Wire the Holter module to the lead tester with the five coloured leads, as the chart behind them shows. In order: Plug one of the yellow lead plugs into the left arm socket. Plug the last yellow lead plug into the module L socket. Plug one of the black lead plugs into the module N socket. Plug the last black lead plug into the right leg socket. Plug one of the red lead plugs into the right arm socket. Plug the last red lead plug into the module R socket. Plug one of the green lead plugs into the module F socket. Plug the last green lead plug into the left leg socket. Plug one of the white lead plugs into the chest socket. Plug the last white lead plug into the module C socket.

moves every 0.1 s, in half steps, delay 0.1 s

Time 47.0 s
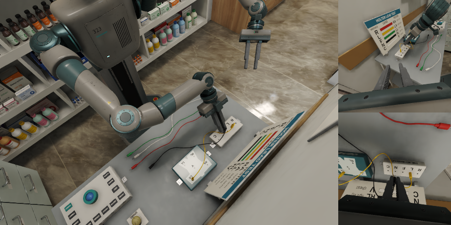C559 R541700338534582455579501561011e446636323 L579671405485557419402500518032e549614533

hold
hold
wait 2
R497498499
hold
hold
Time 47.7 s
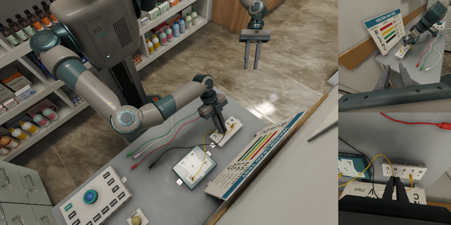C559 R542702338535582455579500562011e446637323 L579671405485557419402500518032e549613533

R497502499
R499506498
R498512496
R498512496
R496510497
R494506496e496512502
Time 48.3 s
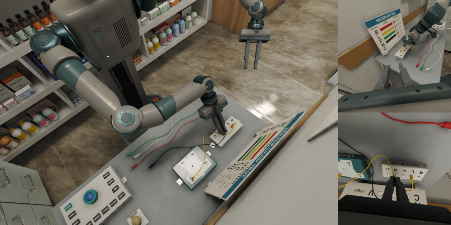C559 R542704337535582455579500561011e446638324 L579671405485557419402500518032e549614533

R481502494e490512494
R468498489
R459496485
R454498485
R457498486
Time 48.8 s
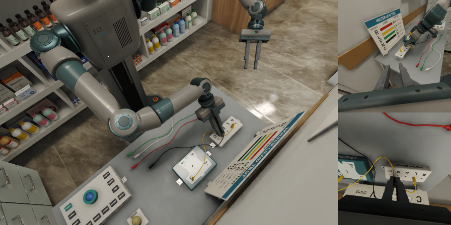C559 R538705336535582455579500562011e443639321 L579671405485557419402500518032e549614533

R463498490
R478492496
R494488505
R513486516
R529488526
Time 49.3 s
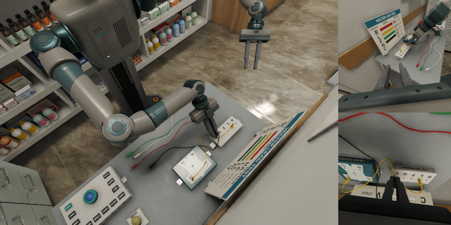C559 R532704334535582455579500562011e439639317 L579671405485557419402500518032e549614533

R537490528
R540492525
R533492512
R526492498
R515492495
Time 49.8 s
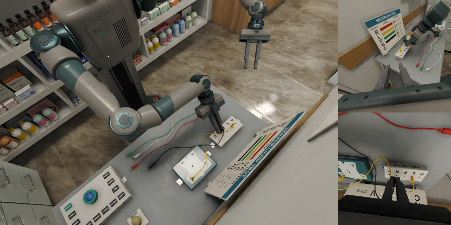C559 R539703339534582455579501561011e445638323 L579671405485557419402500518032e549614533

hold
hold
hold
hold
hold
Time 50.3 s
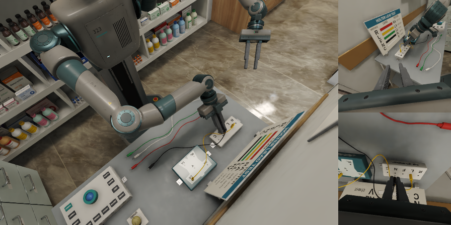C559 R542702338535582455579500562011e446637323 L579671405485557419402500518032e549614533

hold
R497500499
R497506499
R497510499
R497512499
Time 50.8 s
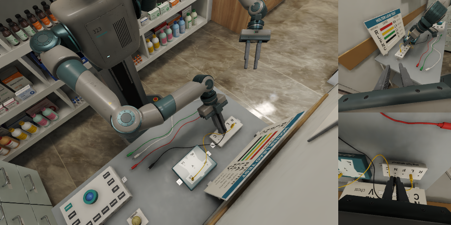C559 R542703338535582455579500561011e446637323 L579671405485557419402500518032e549614533

R499512498
R500512496
R502510495
R501510497
R498510501
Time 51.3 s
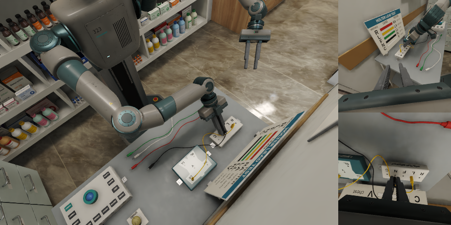C559 R542705337535582455579500561011e446639324 L579671405485557419402500518032e549614533

R497514499
R497516499
R497518499
R497518499e500518509
R497520499
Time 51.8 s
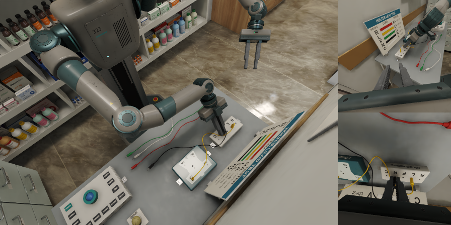C559 R542707337535582455579500562011e446640325 L579671405485557419402500518032e549614533

R497524499
R497528499
R497522499
hold
hold
